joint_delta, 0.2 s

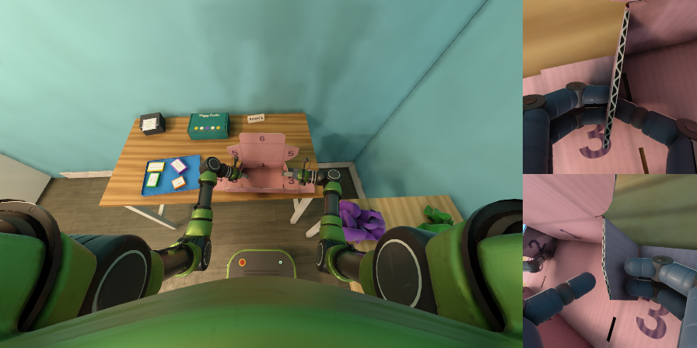R joints 14 3 81 83 -92 44, 554 -127 57, 53 61 -59, 34 -79 -51, 27, tips 0 -22 129, 12 22 130, -12 22 131. L joints 0 4 87 47 -84 58, 567 119 8, 45 -16 -88, -34 -94 0, 0, tips 0 7 128, 12 -7 129, -12 -8 129. Torso joints 640. Base. Head 0 61. Camera 96 -1 848, 49 0 -87, 0 -100 0

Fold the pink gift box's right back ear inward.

R457475520548583557498t500499501i500500501m500499500 L500504483504504495500t500492495i500506497m500508497 B500500500 E499500
